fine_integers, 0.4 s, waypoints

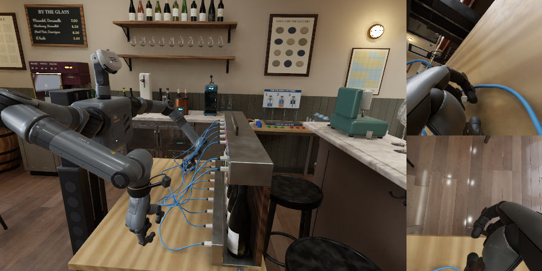R 425 -462 179, 34 49 -80, -41 -69 -60, 12, tips 17 26 108, 26 66 109, 6 44 75, -13 40 66. L 419 286 8, 9 -38 -92, 84 53 -14, 10, tips 17 -28 108, 26 -65 109, 6 -44 75, -13 -40 67. Base. Camera 601 -997 636, -7 96 -28, 100 8 2
42494,-46204,17873,-24244,6810,-2753,1199,1722,2646,10780,2570,6603,10902,560,4388,7495,-1313,4045,6646,41854,28618,754,13348,25122,-4313,984,1677,-2785,10782,2557,-6474,10913,560,-4365,7459,-1309,-4013,6676,0,0,0

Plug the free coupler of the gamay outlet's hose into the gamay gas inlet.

42492,-46205,17868,-24243,6809,-2752,1190,1751,2622,10774,2603,6614,10827,560,4353,7442,-1332,4068,6586,40005,28286,691,13347,25134,-4303,966,1683,-2764,10785,2530,-6484,10909,560,-4382,7518,-1313,-4019,6713,3,0,3
